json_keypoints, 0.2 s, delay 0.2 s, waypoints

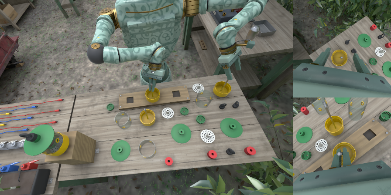R 467 -46 936, 51 -25 -82, -44 -90 1, 7. L 484 383 1005, 44 37 -82, 64 -77 0, 72. Base. Camera 905 -29 1581, -51 -7 -86, 8 99 -12
{"right": {"points": [405.6, -15.1, 1034.4, 472.5, -33.5, 935.6, 460.8, -57.7, 935.8]}, "left": {"points": [430.9, 338.2, 1103.6, 513.2, 347.5, 1005.3, 454.0, 417.9, 1005.5]}, "base": [0.0, 0.0, 0.000]}

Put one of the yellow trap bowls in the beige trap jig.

{"right": {"points": [406.1, -16.5, 1031.7, 479.5, -22.1, 933.2, 456.1, -70.5, 933.1]}, "left": {"points": [430.9, 338.9, 1103.0, 513.4, 347.3, 1004.9, 455.0, 418.4, 1004.9]}, "base": [-0.3, 0.4, 0.000]}
